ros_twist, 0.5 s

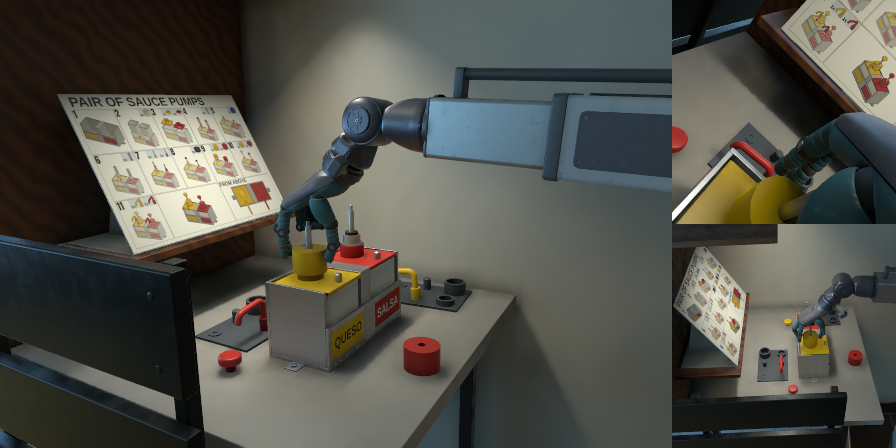R 760 -105 167, 0 -1 -100, 100 -4 0, 62, tips 16 9 122, 24 86 123, 6 86 123, -9 31 77, -18 32 68. Base. Camera 386 603 388, 40 -89 -22, -91 -41 -3

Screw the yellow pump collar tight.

twist: {linear: {x: 0.001, y: 0.002, z: 0.001}, angular: {x: -0.01, y: 0.01, z: 1.69}}
gripper: {position: 0.062}
thumb: {thumb_x: 0.000, thumb_y: 0.000, thumb_z: 0.000}
index: {index_x: 0.000, index_y: 0.000, index_z: 0.000}
middle: {middle_x: 0.000, middle_y: 0.000, middle_z: 0.000}
ring: {ring_x: 0.000, ring_y: 0.000, ring_z: 0.000}
little: {little_x: 0.000, little_y: 0.000, little_z: 0.002}
cmd_vel: {linear: {x: 0.000, y: 0.000}, angular: {z: 0.000}}
